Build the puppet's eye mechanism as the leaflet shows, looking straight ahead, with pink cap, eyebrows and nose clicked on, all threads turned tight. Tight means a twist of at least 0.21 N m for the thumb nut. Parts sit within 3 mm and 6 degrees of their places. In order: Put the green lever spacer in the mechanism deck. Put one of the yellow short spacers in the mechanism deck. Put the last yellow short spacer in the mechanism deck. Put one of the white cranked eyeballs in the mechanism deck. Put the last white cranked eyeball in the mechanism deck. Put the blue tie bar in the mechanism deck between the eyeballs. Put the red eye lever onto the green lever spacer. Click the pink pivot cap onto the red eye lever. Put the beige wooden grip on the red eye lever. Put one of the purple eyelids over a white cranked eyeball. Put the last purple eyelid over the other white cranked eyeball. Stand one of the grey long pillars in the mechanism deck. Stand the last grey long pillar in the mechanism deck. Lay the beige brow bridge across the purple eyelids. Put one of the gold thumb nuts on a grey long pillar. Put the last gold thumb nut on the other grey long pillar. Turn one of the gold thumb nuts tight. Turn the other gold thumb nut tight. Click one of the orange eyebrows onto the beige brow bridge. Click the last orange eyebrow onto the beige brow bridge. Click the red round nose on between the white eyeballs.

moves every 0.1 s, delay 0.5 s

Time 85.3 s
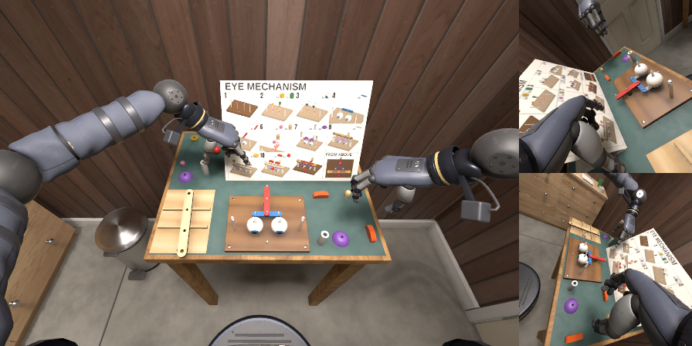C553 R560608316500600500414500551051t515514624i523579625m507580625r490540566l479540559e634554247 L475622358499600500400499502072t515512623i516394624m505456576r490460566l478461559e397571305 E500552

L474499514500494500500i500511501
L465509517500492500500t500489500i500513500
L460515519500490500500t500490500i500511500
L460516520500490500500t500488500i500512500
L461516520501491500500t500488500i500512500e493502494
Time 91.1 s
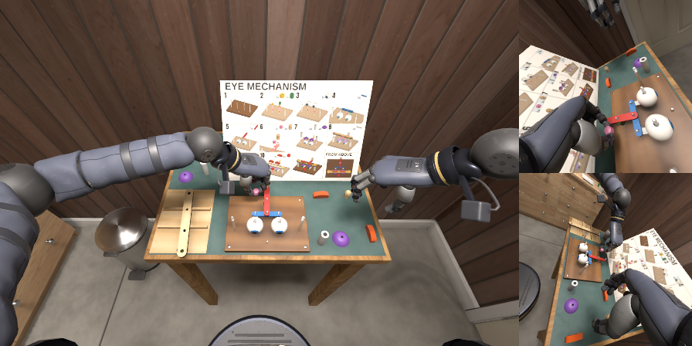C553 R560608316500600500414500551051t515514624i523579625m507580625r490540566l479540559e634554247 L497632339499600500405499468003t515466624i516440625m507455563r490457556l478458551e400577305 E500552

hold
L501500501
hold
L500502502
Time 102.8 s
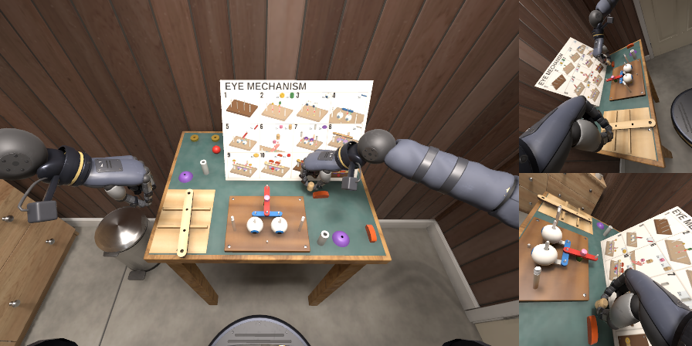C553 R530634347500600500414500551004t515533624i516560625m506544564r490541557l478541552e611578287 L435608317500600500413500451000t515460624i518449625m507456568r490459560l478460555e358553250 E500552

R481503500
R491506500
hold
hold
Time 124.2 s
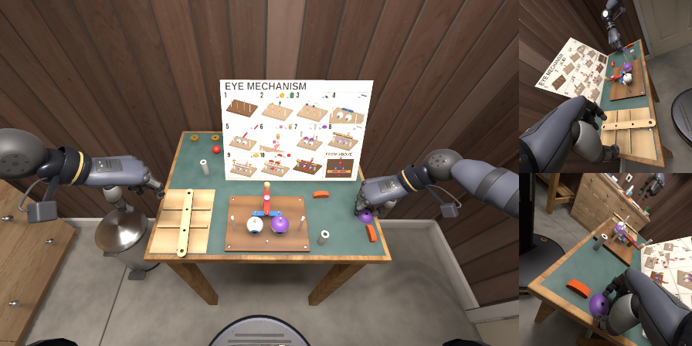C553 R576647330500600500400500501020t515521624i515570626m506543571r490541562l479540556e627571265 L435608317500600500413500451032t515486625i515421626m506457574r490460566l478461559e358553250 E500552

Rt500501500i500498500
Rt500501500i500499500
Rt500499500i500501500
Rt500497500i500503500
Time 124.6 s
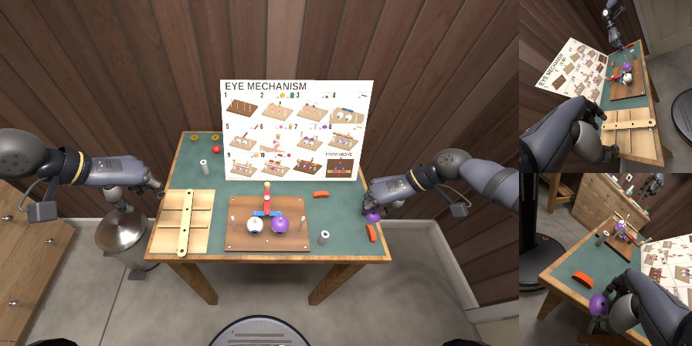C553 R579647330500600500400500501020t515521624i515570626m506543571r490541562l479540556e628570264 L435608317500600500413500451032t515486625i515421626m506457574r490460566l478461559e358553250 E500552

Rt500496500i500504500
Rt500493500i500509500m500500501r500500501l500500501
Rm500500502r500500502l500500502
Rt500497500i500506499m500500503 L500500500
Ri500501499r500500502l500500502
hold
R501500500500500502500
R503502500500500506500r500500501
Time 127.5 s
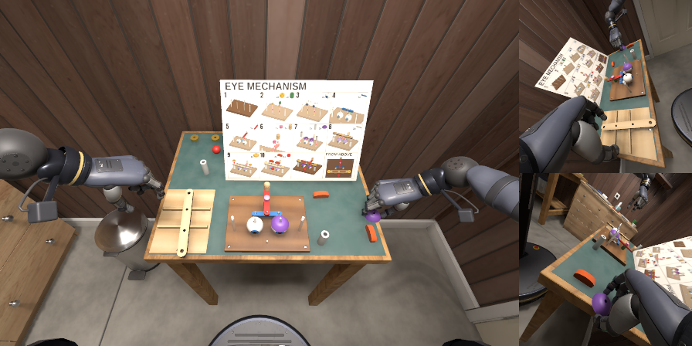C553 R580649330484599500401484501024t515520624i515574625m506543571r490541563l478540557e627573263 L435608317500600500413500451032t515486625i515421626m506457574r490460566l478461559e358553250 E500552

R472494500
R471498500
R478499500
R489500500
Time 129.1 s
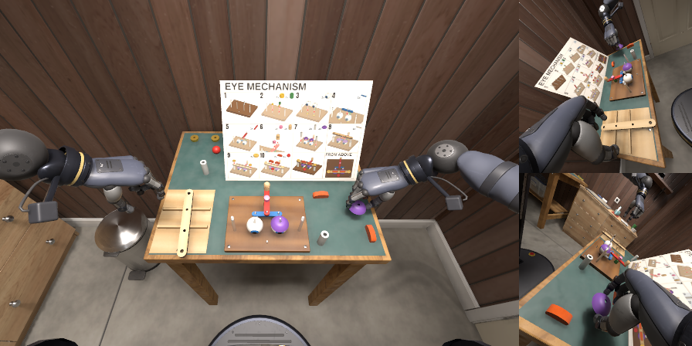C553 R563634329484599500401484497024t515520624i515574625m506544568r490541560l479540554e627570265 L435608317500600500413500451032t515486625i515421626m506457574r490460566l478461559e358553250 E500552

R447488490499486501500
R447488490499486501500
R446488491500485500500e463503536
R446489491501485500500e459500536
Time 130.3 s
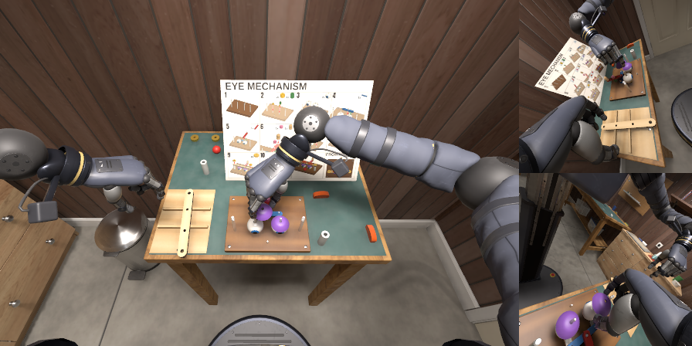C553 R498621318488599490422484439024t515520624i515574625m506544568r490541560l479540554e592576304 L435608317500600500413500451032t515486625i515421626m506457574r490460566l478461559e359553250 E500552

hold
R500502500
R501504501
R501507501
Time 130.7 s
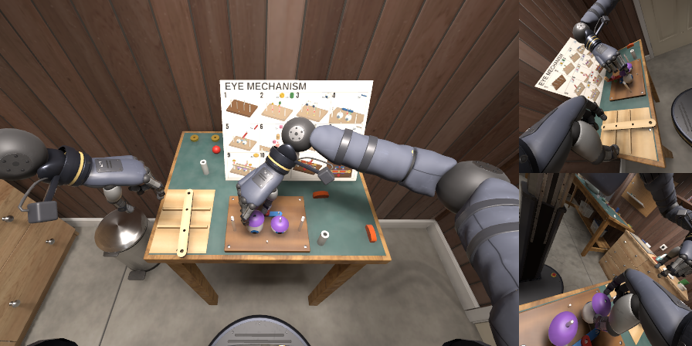C553 R495627318488599490423484438024t515520624i515574625m506544568r490541560l479540554e587580305 L435608317500600500413500451032t515486625i515421626m506457574r490460566l478461559e358553250 E500552

R500509500
R499510500
R500510500
R500509500e500501499
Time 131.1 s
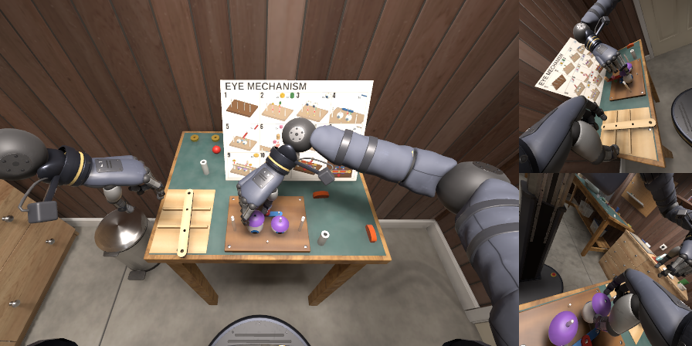C553 R495627318488599490423484438024t515520624i515574625m506544568r490541560l479540554e587580305 L435608317500600500413500451032t515486625i515421626m506457574r490460566l478461559e359553250 E500552

R500509500t499505499
R500507500
R500506500
hold
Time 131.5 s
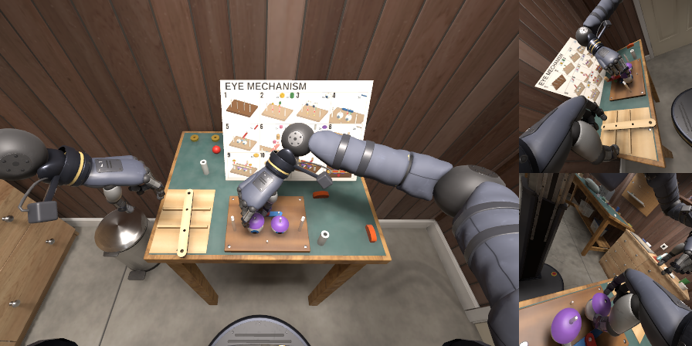C553 R495631318488599490423484438024t515520624i515574625m506544568r490541560l479540554e586582304 L435608317500600500413500451032t515486625i515421626m506457574r490460566l478461559e358553250 E500552

hold
hold
Li500498500m500500501
Lt500506501i502492501m499499512
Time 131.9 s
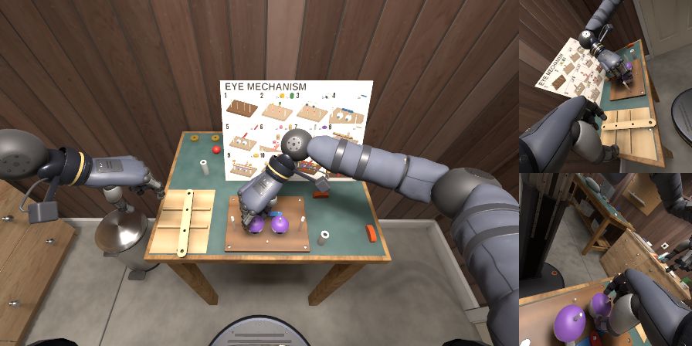C553 R495635318488599490423484438024t514520624i515574625m506544568r490541560l479540554e586584304 L435608317500600500413500451032t515486625i515421626m506457574r490460566l478461559e358553250 E500552

Lt500515500i505483501m498486534
Lt500522499i506481500m499456547
Lt500520497i506482497m501443536
Rt501505500 Li504490497m502453515
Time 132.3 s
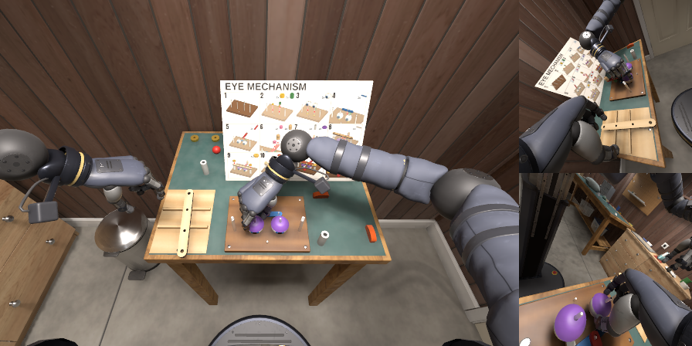C553 R495635318488599490423484438024t514520624i515574625m506544568r490541560l479540554e586584304 L435608317500600500413500451033t515486625i515421626m506457574r490460566l478461559e358553250 E500552

Lm502475502
hold
hold
hold
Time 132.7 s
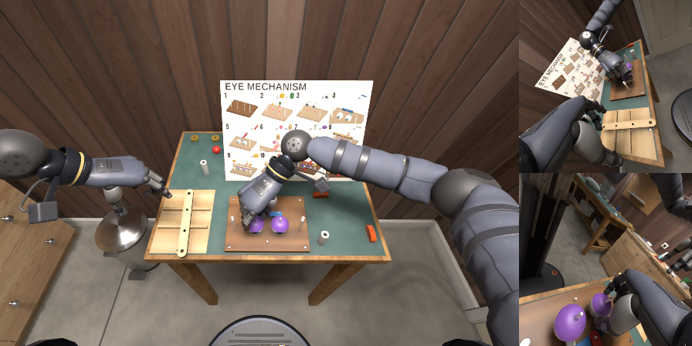C553 R495635318488599490423484438024t514520624i515574625m506544568r490541560l479540554e586584304 L435608317500600500413500451074t515505625i520401626m504430619r490460566l478461559e358553250 E500552

hold
hold
hold
hold
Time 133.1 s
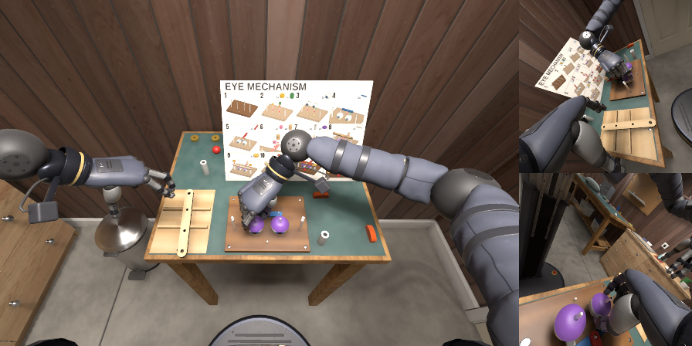C553 R495635318488599490423484438024t514520625i515574625m506544568r490541560l479540554e586584304 L435608317500600500413500451096t515512623i523398626m507393626r490460566l478461559e358553250 E500552

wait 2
Rt501504499i501496500 L503497508t500492502i501501500m500504500
Rt500502500i500498500 L507496519t500482502i501509500m500512500
Rt500499500i500501500 L511504532
Rt500498500i500502500 L515514542t500488500i500506499m500511500e512513543
Rt500497500i500503500 L516520547t500490500i500507499m500511500
R501498500t500496500i500504500 L516521547t500487500i500510500m500511500
R501487499t500496500i500502500m500500502r500500502l500500502 L517522546t500488500i500510500m500512500
R503476499500501500500t501498500i500501500m500500504r500499503 L517521546t500490500i500511500m500512500
R514470499500507499500m500499505r500498503l500500503 L516521546t500491500i500511500m500513500
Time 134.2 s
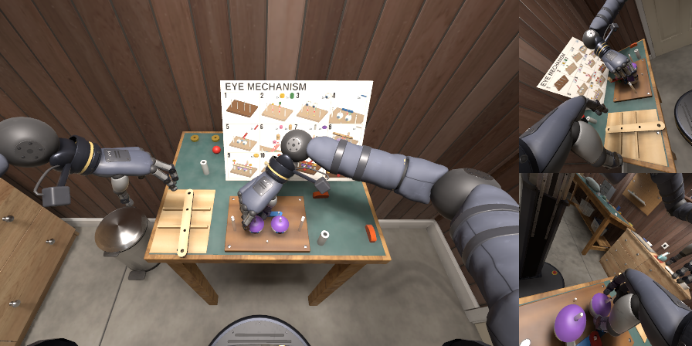C553 R495635318488599490423484438026t514519625i515575625m506544568r490541560l479540554e586584304 L438609327500600500413500451075t515496625i524408626m507405626r490460566l478461559e362557263 E500552

R528471499500515498500r500499503e538480487 L516521546500501501500t500497500i500512500m500511500
R539477499501521498500m500500503l500500502 L516519542t500497500i500506500
R546484498500524497500r500500502 L514518536501500500500m500502499e527509526
R548487498500526497500 L508517524t500494499i500502499m500503499r500500498l501500499
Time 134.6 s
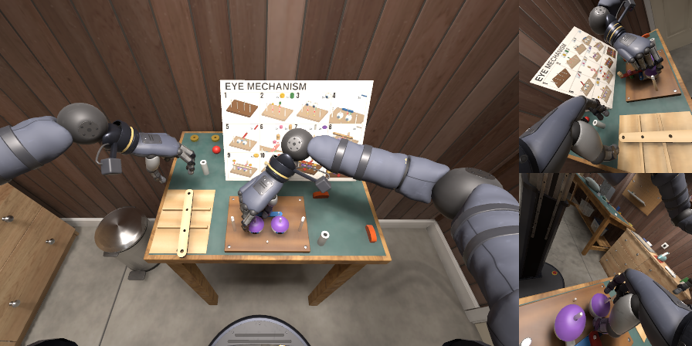C553 R495633318488599490423484438031t514515625i515579625m506544568r491541560l479540554e586583304 L445617345500600500413500451052t515484625i524417626m507417626r490460566l478461559e369562277 E500552

R547488498500526496500l501499502 L503515512t500499499m500501499r500501500l501500500
R545488497500525496500 L500509504t500496499i500504499m500503499r500500499l500500499
R545488498500525496500l500499501 Lt500501500i500501500m500499500r500500501l500500501
R547489498500525496500 Li500500501
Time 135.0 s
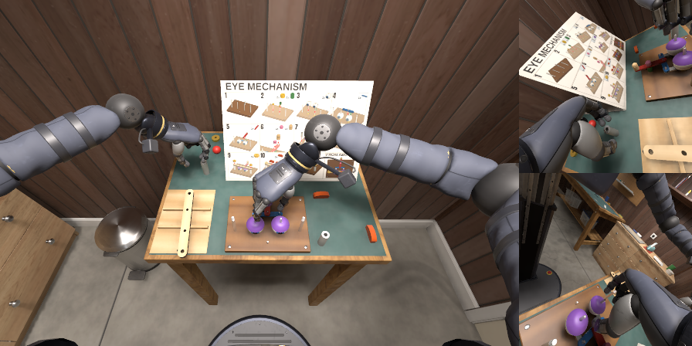C553 R508621318489599494410487458032t515514625i515579625m506543574r491540565l478540558e606574294 L453627366499600499412499452031t515477625i524430626m507431626r490460566l478461559e385570295 E500552

R548489499500525496500
R547488499500526497500
R545488499500525497500
R538490499500521497500
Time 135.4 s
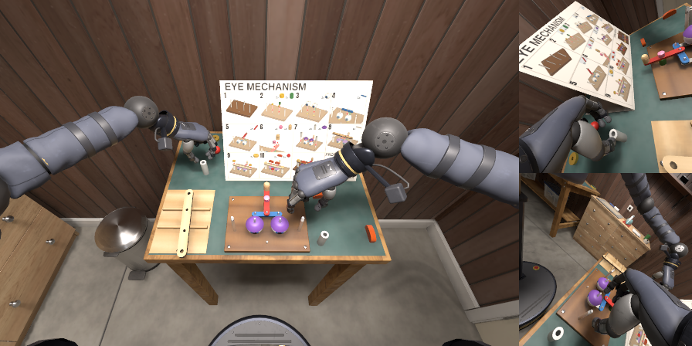C553 R529616317492600497400492495032t515514625i515579625m506544574r491540566l479539560e623566276 L454632371500600500412500452024t515473624i524433625m506434624r490460565l479461559e388572298 E500552

R529493499500516497500
R516496500500509498500
hold
hold
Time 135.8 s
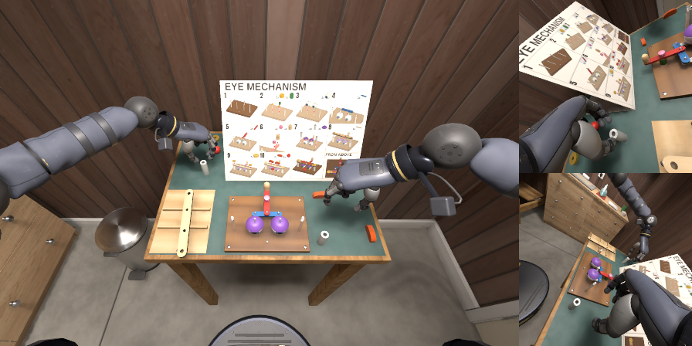C553 R547611316496600499404497528032t515514625i515579625m506544574r491540566l478539560e631559260 L454632371500600500412500452027t515474624i524432626m507432625r490460566l479461560e387572298 E500552

hold
L499503500
L499507499
L499511499
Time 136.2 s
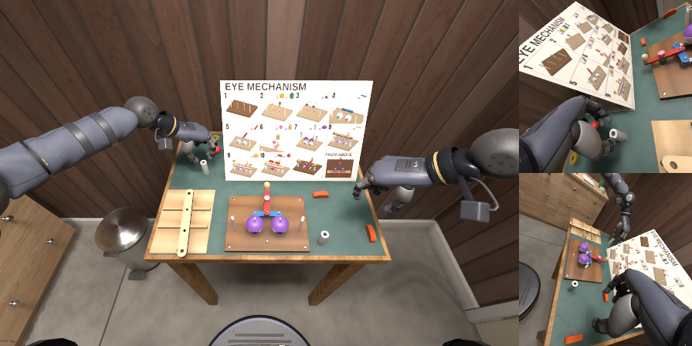C553 R560608316500600500414500551032t515514625i515579625m506544574r491540566l478539560e634553247 L454632371500600500412500452027t515474624i524432626m507432625r490460566l479461560e388572298 E500552

R500500500 L499512500
L500510500
L500506500
hold
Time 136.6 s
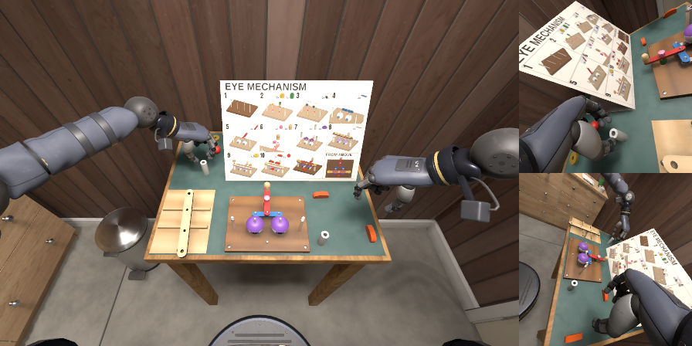C553 R560608316500600500414500551032t515514625i515579625m506544574r491540566l478539560e634553247 L454632371500600500412500452027t515474624i524432626m507432625r490460566l479461560e388572297 E500552

hold
L500500500
hold
Lt500497500i500506499m500503500
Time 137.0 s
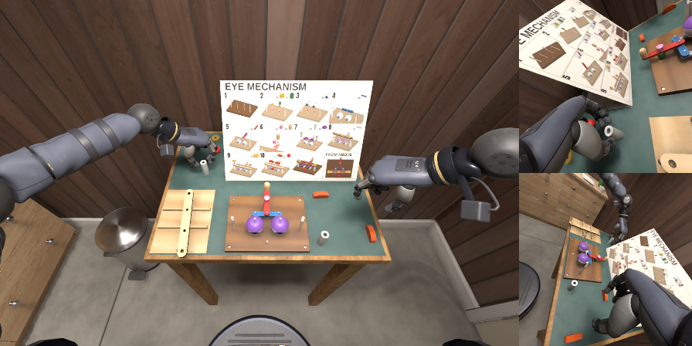C553 R560608316500600500414500551032t515514625i515579625m506544574r491540566l478539560e634553247 L454637371500600500412500452027t515474624i524432626m507432625r490460566l479461560e388574297 E500552

Lt500496500m500504500
Li500506500m500504501
Lt500497500i500504500m500504500
Lt500497500i500504500m500505500
Lt500501500i500501500m500505500
Lm500505500
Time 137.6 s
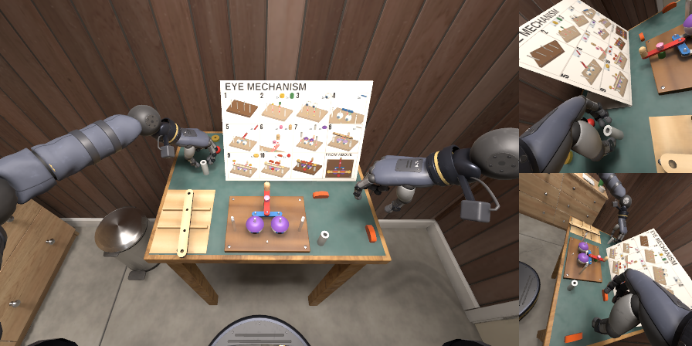C553 R560608316500600500414500551032t515514625i515579625m506544574r491540566l478539560e634553247 L454638371500600500412500452023t515473624i524436625m506433625r490460566l479461560e389575297 E500552

Lm500505500
Lm500506500
Lt500496499i500502499m500501499
Lt501491498i499504499m500501498r500500497l500500498
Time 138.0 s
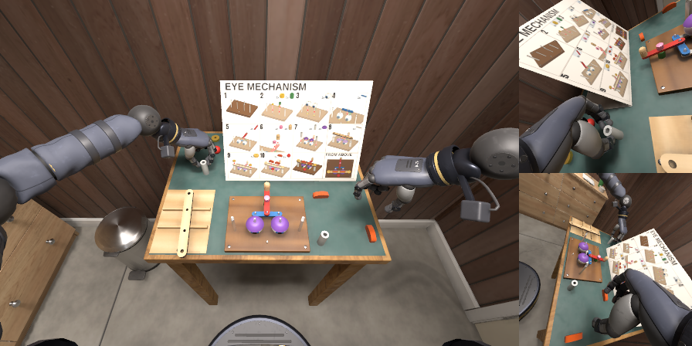C553 R560608316500600500414500551032t515514625i515579625m506544574r491540566l478539560e634553247 L454638371500600500412500452016t515470624i524440626m506438625r490460566l479461560e389575297 E500552

Lt500492499m500500499l501500497
L500498500m499502499r500500497
L500490499t500494499i499504499m499503499r500500497l501499497
L502480498t500493498m500504498r500500497
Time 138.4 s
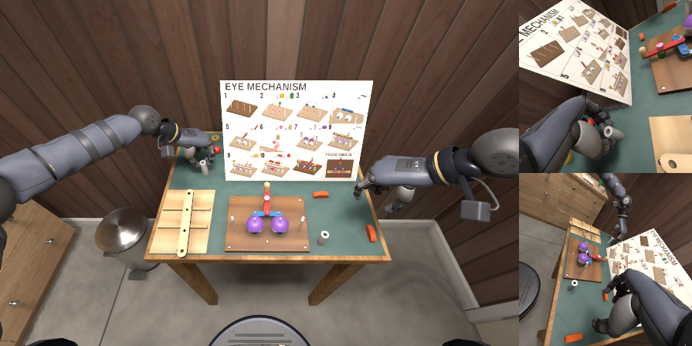C553 R560608316500600500414500551032t515514625i515579625m506544574r491540566l478539560e634553247 L454638371500600500412500452015t515472624i524440626m507444626r490460566l479461560e388575297 E500552

L512471491m500504498r500500497l500500498
L524469482t500492498i500505498m500504498r500500497l500500498
L534477474l500499498e498487503
L541486469t500491498i499506499m500504499r500499498l500499498
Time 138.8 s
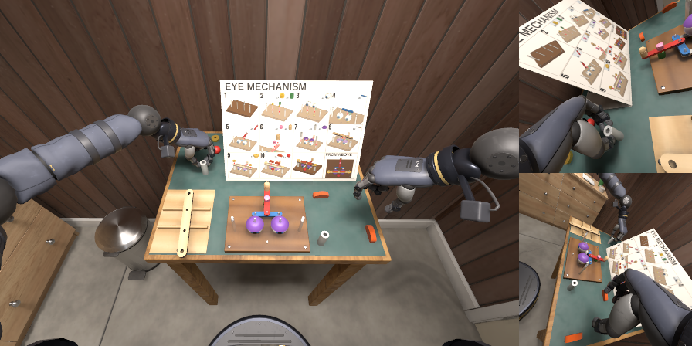C553 R560608316500600500414500551032t515514625i515579625m506544574r491540566l478539560e634553247 L454637371500600500412500452013t515470624i524441625m506442625r490460563l479461557e388575297 E500552

L544490468t501489497m500505498r500499498l500499498
L543491468t501488497i499506498m500506498
L542492468r500499499l500499499
L543491468l500499499
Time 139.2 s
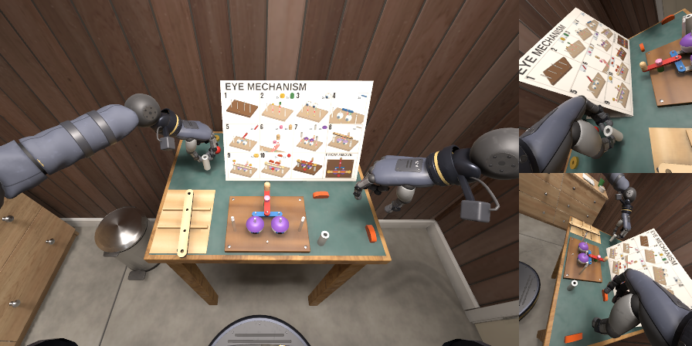C553 R560608316500600500414500551032t515514625i515579625m506544574r491540566l478539560e635553247 L459627367500600500412500452013t515470624i524441625m506443625r490460560l479460554e387570297 E500552

L543490468r500499499
L543491468t501490498i498505499m499505498r499499499e523500516
L543491468t501492498i499504499m499504498r499499499e527500517
L543491467e531502517
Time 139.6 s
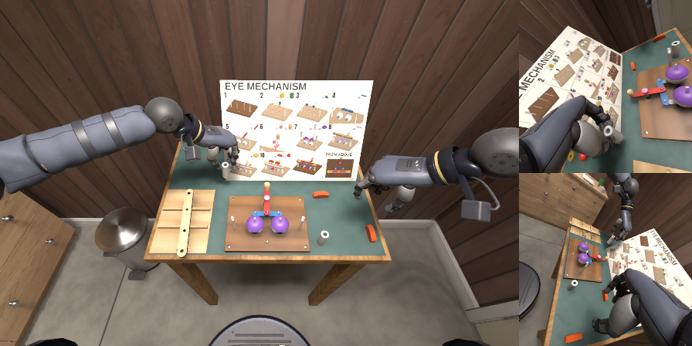C553 R560608316500600500414500551032t515514625i515579625m506544574r491540566l478539560e634553247 L479621352499600500412500452012t515469624i524442626m507443625r490459557l478459552e390568301 E500552

L543491467i499505498r500499500e534503517
L542491468
L539492471
L534494474
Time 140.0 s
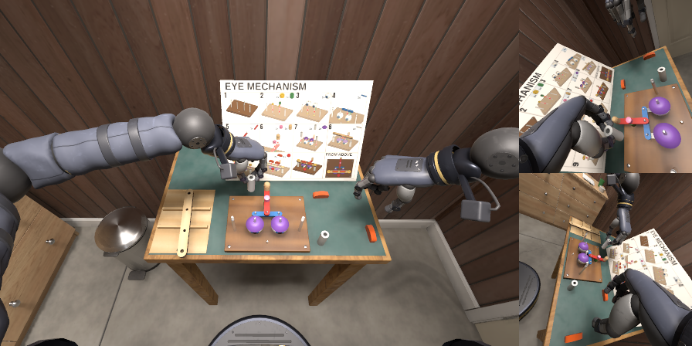C553 R560608316500600500414500551032t515514625i515579625m506544574r491540566l478539560e634553247 L495618340500600500412500452012t515469624i524442625m507443626r490458556l478458551e397568305 E500552

L523501482
L513507490
L505506496
hold
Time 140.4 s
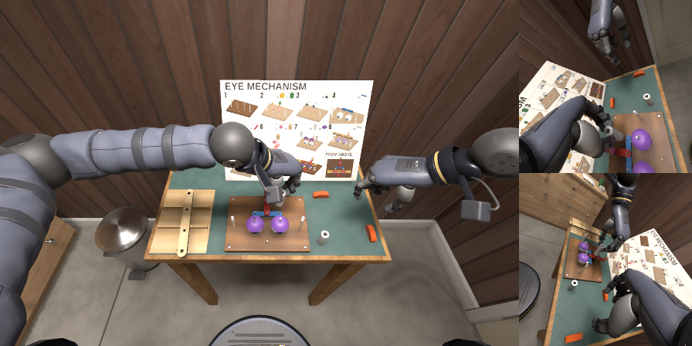C553 R560608316500600500414500551032t515514625i515579625m506544574r491540566l478539560e634553247 L513614325500600500412500452012t515470624i524442625m506443625r490457556l478458551e411569313 E500552

hold
hold
L500500500
L500500503498500499500
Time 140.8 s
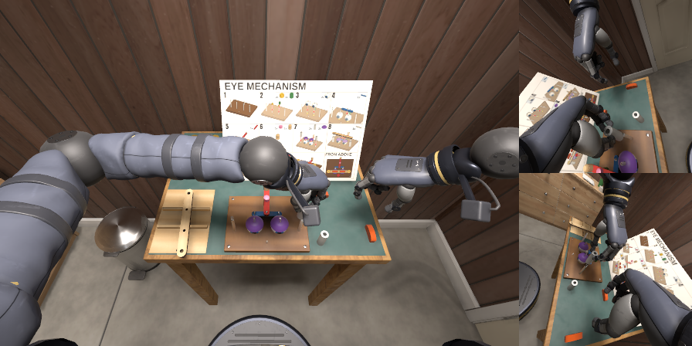C553 R560608316500600500414500551032t515514625i515579625m506544574r491540566l478539560e634553247 L524614317500600500412500452012t515470624i524442625m506443625r490457556l478458551e422571315 E500552

L501501505496500498500t500491498m500503499
L501502503497500498500
L500504501
L500506500
L500505499
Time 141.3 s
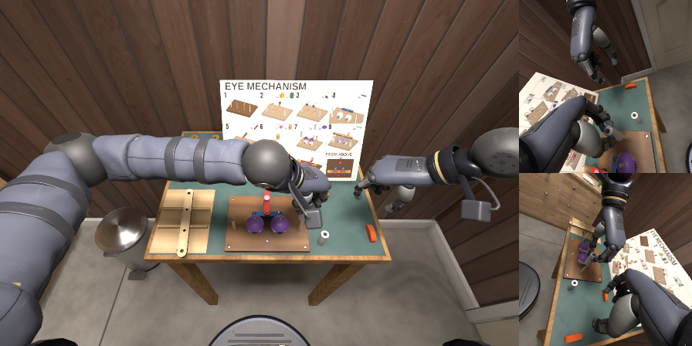C553 R560608316500600500414500551032t515514625i515579625m506544574r491540566l478539560e634553247 L524614317500600500412500452012t515470624i524442625m506443625r490457556l478458551e423572315 E500552

hold
hold
L499500500
hold
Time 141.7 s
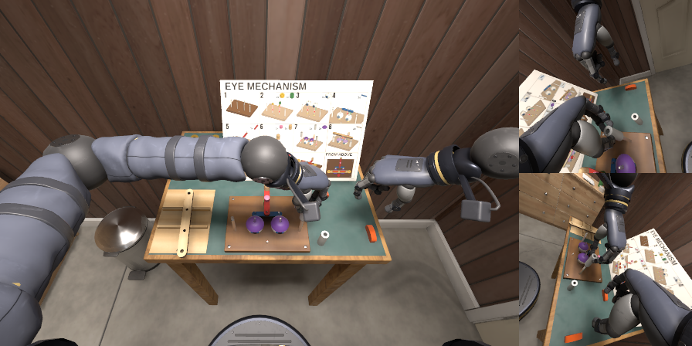C553 R560608316500600500414500551032t515514625i515579625m506544574r491540566l478539560e634553247 L525615318502600496412500452012t515470624i524442625m506443626r490457556l478458551e422573315 E500552

L500500500
L500501500
L500507500
L500515500
L500523500
L500528500e499512495
